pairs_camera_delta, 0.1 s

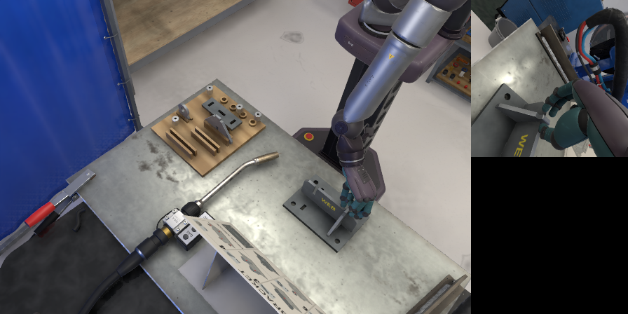R 303 135 1090, -27 73 63, 67 61 -42, 18, tips 15 30 123, 23 64 125, 6 63 124, -10 40 64, -21 39 58. Base. Camera 1072, 3 -56 -83

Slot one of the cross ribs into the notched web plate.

position x=-1 y=-2 z=-2 rotation rx=-0.1 ry=+0.0 rz=+0.0 grip=-12 thumb thumb_x=+0 thumb_y=+8 thumb_z=-2 index index_x=-1 index_y=-4 index_z=-1 middle middle_x=+0 middle_y=-3 middle_z=-2 ring ring_x=+0 ring_y=+0 ring_z=-3 little little_x=+1 little_y=+1 little_z=-2
